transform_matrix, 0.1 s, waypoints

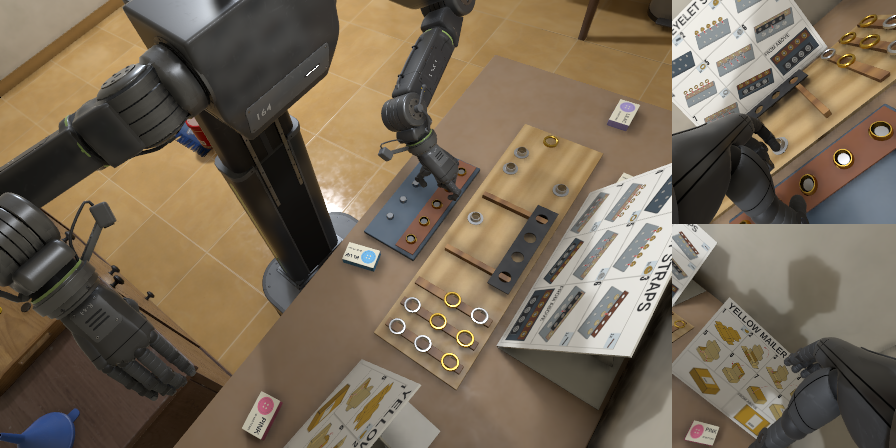R 329 -411 1195, 0 0 -100, 100 0 0, 81, tips 13 -10 103, 18 89 104, 3 90 105, -11 90 102, -24 88 86. L 321 154 850, -1 -7 -100, -100 -9 1, 35, tips 13 -7 94, 13 -72 95, 6 -37 62, -8 -34 56, -18 -33 50. Base. Camera 653 -321 1690, -46 28 -84, 72 67 -17
right matrix: 0.000 1.000 -0.002 0.329 1.000 0.000 0.002 -0.411 0.002 -0.002 -1.000 1.195; gripper: 0.081; thumb: 0.013 -0.010 0.103; index: 0.018 0.089 0.104; middle: 0.003 0.090 0.105; ring: -0.011 0.090 0.102; little: -0.024 0.088 0.086
left matrix: 0.087 -0.996 -0.006 0.321 -0.993 -0.086 -0.074 0.154 0.073 0.012 -0.997 0.850; gripper: 0.035; thumb: 0.013 -0.007 0.094; index: 0.013 -0.072 0.095; middle: 0.006 -0.037 0.062; ring: -0.008 -0.034 0.056; little: -0.018 -0.033 0.050
base: 0.000 0.000 0.000

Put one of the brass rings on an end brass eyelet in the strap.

right matrix: 0.000 1.000 -0.001 0.330 1.000 0.000 0.001 -0.411 0.001 -0.001 -1.000 1.195
left matrix: 0.087 -0.996 -0.006 0.331 -0.994 -0.086 -0.074 0.143 0.073 0.013 -0.997 0.856; gripper: 0.033; thumb: 0.013 -0.009 0.092; index: 0.013 -0.069 0.092
